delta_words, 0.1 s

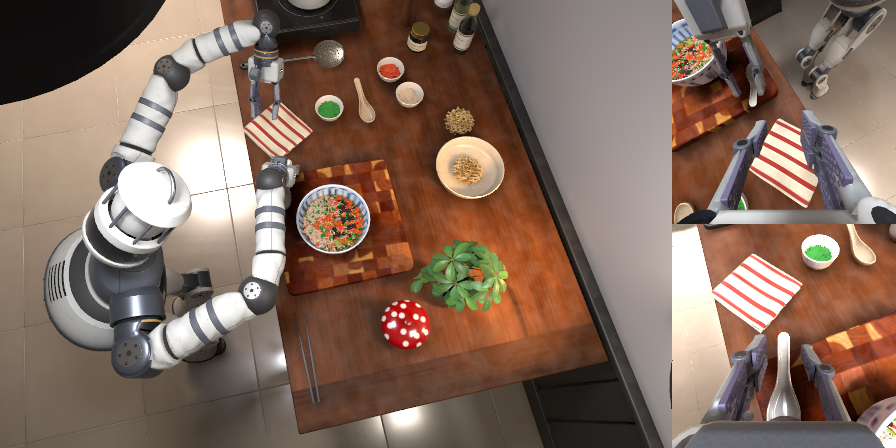R -112 1283 645, 9 81 58, 99 0 -15, 44. L -167 1200 776, -7 83 -55, -96 11 28, 43. Camera 1382, 2 94 35, 100 -2 0

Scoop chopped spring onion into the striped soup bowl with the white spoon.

R up 39 near 24 tipnear 1 L right 12 down 6 near 14 tipnear 1 ccw 1 tipleft 1
